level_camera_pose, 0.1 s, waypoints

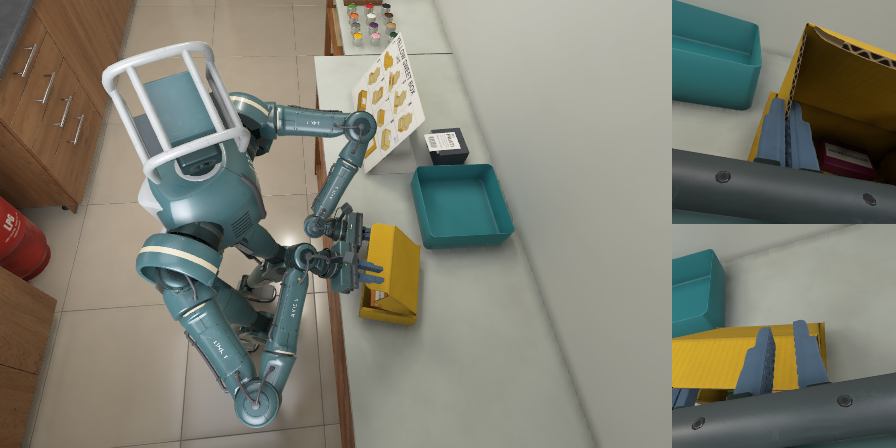R 154 901 372, 89 46 2, 3 -2 -100, 18. L 203 1022 540, 99 12 -8, -7 -7 -99, 2. Base. Camera 1142, 5 87 49, 100 -6 0
R539725343589546502503498400018 L551755385599512492493493401002 B500500500

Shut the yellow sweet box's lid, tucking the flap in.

R540729358588547502503498400018 L551756385599515492493493401000
